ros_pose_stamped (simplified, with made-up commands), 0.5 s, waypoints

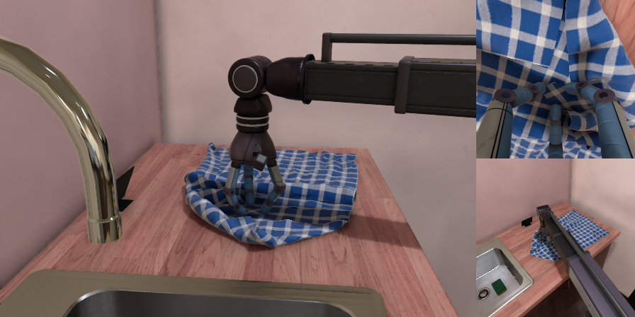R 335 -631 17, 0 0 -100, 43 -90 0, 36, tips 0 -26 147, 23 13 146, -23 13 146. Camera 896 -37 369, -63 -71 -30, -75 66 -1
pose: {position: {x: 0.3355, y: -0.6313, z: 0.0169}, orientation: {x: 0.976, y: 0.219, z: 0.001, w: 0.000}}
gripper: {position: 0.0363}
thumb: {thumb_x: 0.0000, thumb_y: -0.0258, thumb_z: 0.1466}
index: {index_x: 0.0226, index_y: 0.0132, index_z: 0.1463}
middle: {middle_x: -0.0228, middle_y: 0.0133, middle_z: 0.1463}

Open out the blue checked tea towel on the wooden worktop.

pose: {position: {x: 0.3354, y: -0.6314, z: 0.0166}, orientation: {x: 0.976, y: 0.219, z: 0.000, w: 0.000}}
gripper: {position: 0.0197}
thumb: {thumb_x: 0.0000, thumb_y: -0.0158, thumb_z: 0.1466}
index: {index_x: 0.0165, index_y: 0.0100, index_z: 0.1464}
middle: {middle_x: -0.0161, middle_y: 0.0098, middle_z: 0.1463}
